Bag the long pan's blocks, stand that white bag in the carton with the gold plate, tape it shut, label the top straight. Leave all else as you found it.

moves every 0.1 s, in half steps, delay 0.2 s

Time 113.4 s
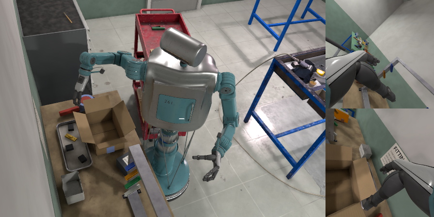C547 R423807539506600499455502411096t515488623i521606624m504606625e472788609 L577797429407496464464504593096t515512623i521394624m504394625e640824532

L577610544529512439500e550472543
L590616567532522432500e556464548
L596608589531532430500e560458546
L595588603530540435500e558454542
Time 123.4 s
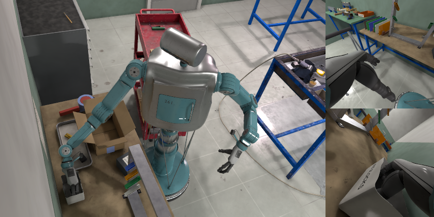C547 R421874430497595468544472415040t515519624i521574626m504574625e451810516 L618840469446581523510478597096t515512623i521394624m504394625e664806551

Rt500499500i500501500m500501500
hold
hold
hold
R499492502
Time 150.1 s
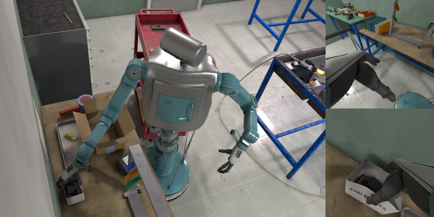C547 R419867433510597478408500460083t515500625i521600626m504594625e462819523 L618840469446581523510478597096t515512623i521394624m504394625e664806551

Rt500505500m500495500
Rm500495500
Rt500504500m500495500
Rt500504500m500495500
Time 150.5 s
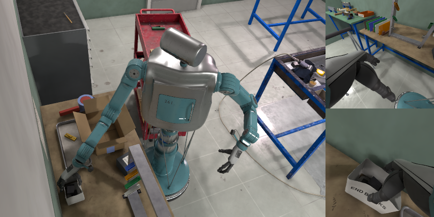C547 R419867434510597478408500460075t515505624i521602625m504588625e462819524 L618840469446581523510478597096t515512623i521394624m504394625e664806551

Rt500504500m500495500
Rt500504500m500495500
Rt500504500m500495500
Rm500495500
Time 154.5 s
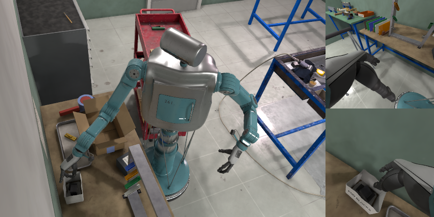C547 R421847437510597478408500460020t515541625i521602625m504551625e459819526 L618840469446581523510478597096t515512623i521394624m504394625e664806551

Rt499499501
Ri500501499m501500500
Rm501500500
Ri500504498
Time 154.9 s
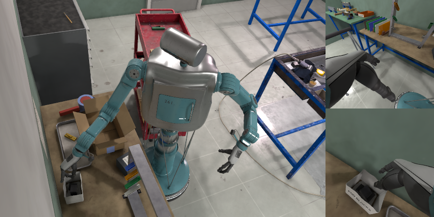C547 R421847437510597478408500460015t515543625i521596627m503551625e459819526 L618840469446581523510478597096t515512623i521394624m504394625e664806551

Rt500500499i500505498
Rt502515493i500497501m500494497
Rt504528485i500486502m501489494
Rt504533479i499479501m501487492
Rt501515491i500489501m500493496
Rt498497503i500503500m499500501
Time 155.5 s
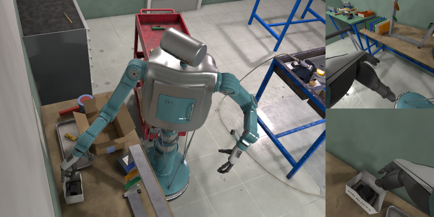C547 R421847437510597478408500460000t519561616i521586629m506545622e459819526 L618840469446581523510478597096t515512623i521394624m504394625e664806551

Rt496472514i501523496m499510506
Rt496475512i501515496
Ri500511497
Ri500502498
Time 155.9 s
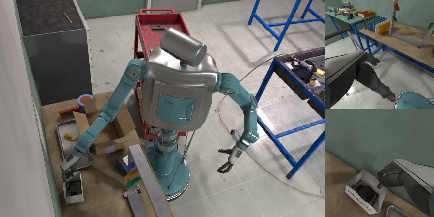C547 R421847437510597478408500460000t518562616i521589629m505543622e459819526 L618840469446581523510478597096t515512623i521394624m504394625e664806551

Ri500498499
Ri500496500
Rt499498501i500495500
Ri500495500
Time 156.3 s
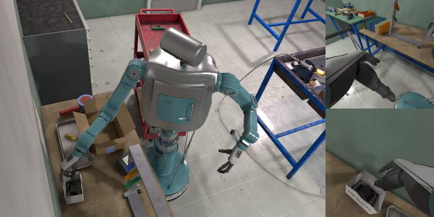C547 R421847437510597478408500460012t516545623i521596625m504549625e459819526 L618840469446581523510478597096t515512623i521394624m504394625e664806551

Ri500496500
Ri500495500
Rt499497500i500495500
Ri500495500
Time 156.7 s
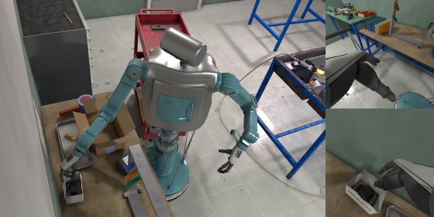C547 R421847437510597478408500460011t516544624i521590625m504550625e459819526 L618840469446581523510478597096t515512623i521394624m504394625e664806551

Ri500495500
Ri500495500
Rt499498500i500495500
Ri500495500
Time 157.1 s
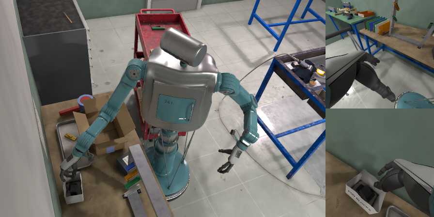C547 R421847437510597478408500460010t516542624i521584625m504550625e459819526 L618840469446581523510478597096t515512623i521394624m504394625e664806551

Rt499497500i500495500
Ri500495500
Rt500498500i500495500
Rt500498500i500495500
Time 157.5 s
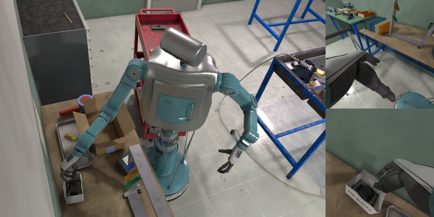C547 R421847437510597478408500460009t515540624i521577625m504550625e459819526 L618840469446581523510478597096t515512623i521394624m504394625e664806551

Ri500495500
Rt500498500i500495500
Ri500495500
Rt500498500i500495500
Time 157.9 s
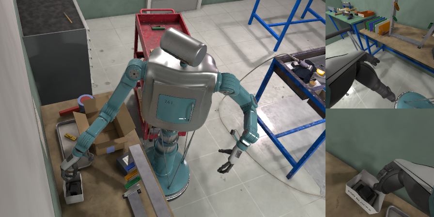C547 R421847437510597478408500460008t515538624i521571625m504550625e459819526 L618840469446581523510478597096t515512623i521394624m504394625e664806551

Ri500495500
Ri500495500
Rt500499500i500495500
Ri500495500
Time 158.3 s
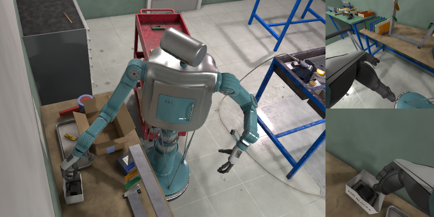C547 R421847437510597478408500460007t515536624i521565625m504550625e459819526 L618840469446581523510478597096t515512623i521394624m504394625e664806551

Rt500499501i500494500
Rt500498501i500499500m500508500
Rt500493500i500507500m500513500
Rt500488500i500509500m500518501
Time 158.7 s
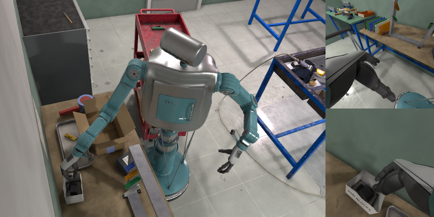C547 R421847437510597478408500460005t515534624i521559626m504550625e459819526 L618840469446581523510478597096t515512623i521394624m504394625e664806551

Rt500483500i500513500m500517500
Rt500482500i500516500m500517500
Rt501482500i500516500m500517500
Rt501482500i500521500m500520500
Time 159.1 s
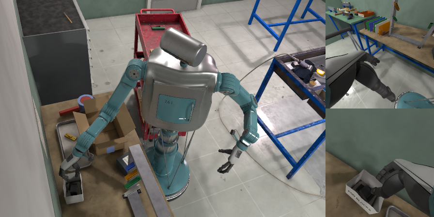C547 R421847437510597478408500460035t515520625i521570626m504571625e459819526 L618840469446581523510478597096t515512623i521394624m504394625e664806551

Rt501485500i500517500m500516501
Rt500483499i500520499m500517500
Rt500487498i500513498m500515499
R503502500499504504500
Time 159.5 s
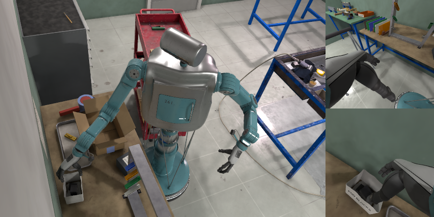C547 R421847437510597478408500460080t516499625i521595626m504593626e459819526 L618840469446581523510478597096t515512623i521394624m504394625e664806551

R506506499497508508500
R512510497493514515500
R517514498493520522500
R520518497492522524500
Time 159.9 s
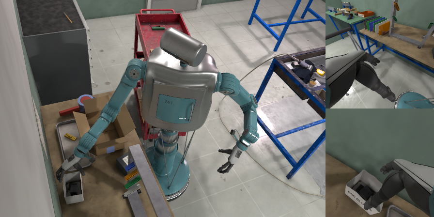C547 R421848437505597476407495464096t515488623i521605624m504606625e461820526 L618840469446581523510478597096t515512623i521394624m504394625e664806551

R521522496492520524500
R512532497494514518500
R502542497497508510500e510504500
R484538495
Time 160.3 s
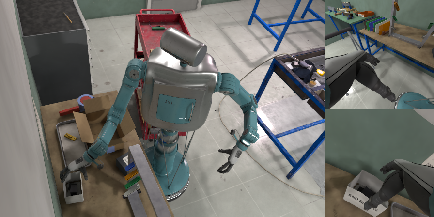C547 R425852436484594471405478478096t515488623i521605624m504606625e469823527 L618840469446581523510478597096t515512623i521394624m504394625e664806551

R469530491500500500500
R467522490502498491500
R475524493505496481500
R487526497507494475500
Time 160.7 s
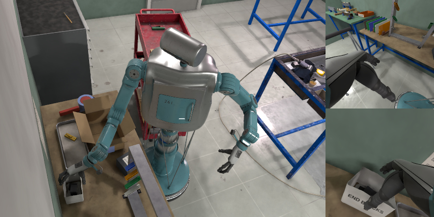C547 R420860434482594471405476480096t515488623i521605624m504606625e469823525 L618840469446581523510478597096t515512623i521394624m504394625e664806551

R494530501508492470500
R500524500505494476500
R502514501504496485500
R502506501502498491500
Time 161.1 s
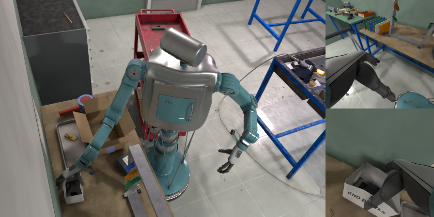C547 R419866434501597475403495475096t515488623i521605624m504606625e465821522 L618840469446581523510478597096t515512623i521394624m504394625e664806551

hold
hold
hold
hold
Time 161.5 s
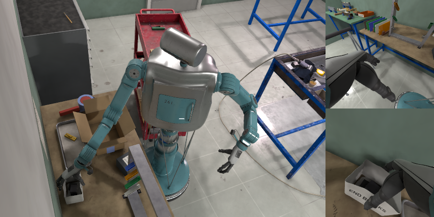C547 R419867434507597476403500474096t515488623i521605624m504606625e464820521 L618840469446581523510478597096t515512623i521394624m504394625e664806551

hold
hold
hold
hold
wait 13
